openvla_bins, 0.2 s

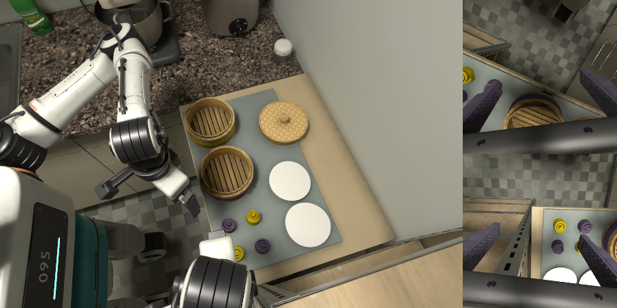R -6 243 500, 3 41 91, -18 -89 41, 128. L -136 94 634, 2 45 89, -77 -56 30, 128. Camera 754, -3 -41 -91

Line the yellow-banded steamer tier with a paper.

128 128 128 128 128 128 255 128 128 128 133 130 128 255
